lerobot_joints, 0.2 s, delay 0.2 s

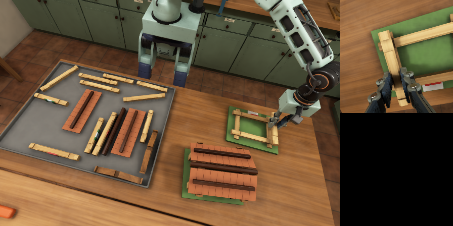R joints -59 65 -15 48 20 63 46, 438 575 73, 0 12 -99, -2 -99 -12, 19. Torso joints 413. Base. Camera 847 174 671, -49 -5 -87, -23 97 8
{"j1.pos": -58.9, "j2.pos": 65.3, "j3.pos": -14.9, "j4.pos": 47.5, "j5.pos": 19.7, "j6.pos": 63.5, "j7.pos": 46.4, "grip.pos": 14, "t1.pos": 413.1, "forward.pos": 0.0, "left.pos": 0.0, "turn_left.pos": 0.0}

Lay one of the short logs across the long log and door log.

{"j1.pos": -58.9, "j2.pos": 65.5, "j3.pos": -14.9, "j4.pos": 47.5, "j5.pos": 19.7, "j6.pos": 63.3, "j7.pos": 46.4, "grip.pos": 0, "t1.pos": 413.1, "forward.pos": -0.2, "left.pos": -0.2, "turn_left.pos": 0.0}
